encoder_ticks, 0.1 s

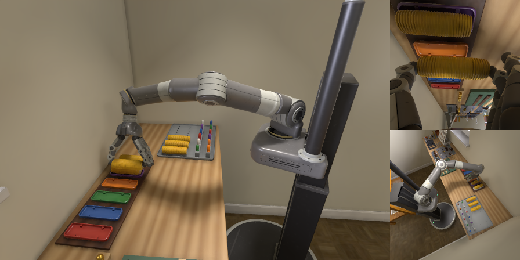R joints -55 68 -63 71 47 103 117, 642 372 120, -14 36 -92, -94 -35 1, 131, tips 0 -81 177, 30 95 176, 0 74 179, -30 105 172. Torso joints 809. Base. Camera 16 959 660, 41 -81 -43, -89 -45 1
1421,2818,1334,2861,2584,3219,3383,131,0,-81,177,30,95,176,0,74,179,-30,105,172,809,0,0,2048

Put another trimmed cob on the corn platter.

1453,2865,1352,2766,2623,3214,3432,116,0,-74,179,30,95,177,0,64,181,-30,108,170,809,0,0,2048
